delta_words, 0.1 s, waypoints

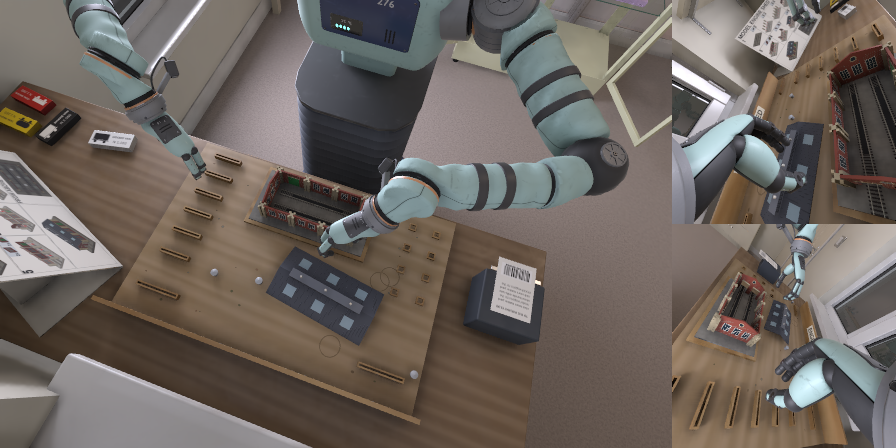R -248 599 380, 0 100 0, 66 0 -75, 21, tips 12 23 104, 18 56 106, 4 56 105. L 39 633 234, -1 100 0, 93 1 36, 40, tips 13 -13 104, 18 -66 105, 4 -66 105. Base. Camera 758, 4 92 40, 100 -4 0

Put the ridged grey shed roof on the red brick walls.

R right 0 tipaway 0 open 1t500499500i500500500m500500500 L left 9 down 1 near 23 ccw 9 open 1t500500500i500500500m500500500 B501500500
